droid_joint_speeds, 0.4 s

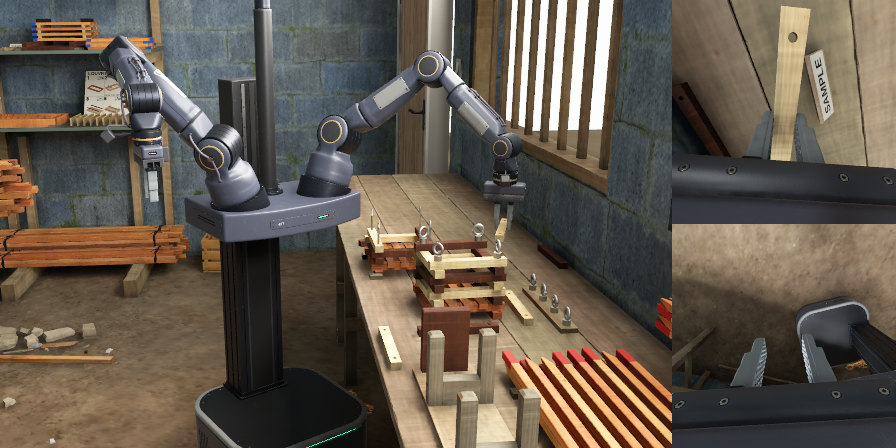R joints -43 -28 -66 113 -46 76 88, 241 -466 283, 0 0 -100, -99 16 0, 38. L joints 27 43 -2 78 -21 50 -69, 500 452 115, 0 0 -100, -80 -61 -1, 21. Torso joints 569. Base. Camera 1863 -1065 670, -79 55 -27, 57 82 -1

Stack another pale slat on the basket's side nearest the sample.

[0.00, 0.00, 0.00, 0.00, 0.00, 0.00, 0.00, 0.66, -0.23, -0.49, 0.19, 0.59, -0.19, 0.06, -0.38, 1.00, 0.000, 0.000, 0.000, 0.000]
